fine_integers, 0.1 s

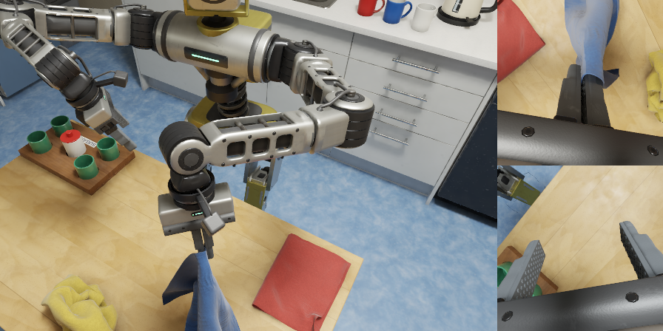R 337 -94 1103, -30 29 -91, 69 73 0, 77. L 544 222 1118, 15 16 -98, 60 -80 -4, 2. Base. Camera 832 422 1691, -64 -27 -72, -40 92 1
33679,-9394,110343,-10097,-25471,-2232,7687,54386,22184,111791,-28729,-9468,-2866,192,0,0,0

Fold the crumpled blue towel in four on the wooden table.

33752,-9380,110387,-10377,-25295,-2187,7687,54292,22012,112124,-28689,-9852,-2665,0,-22,-1,0
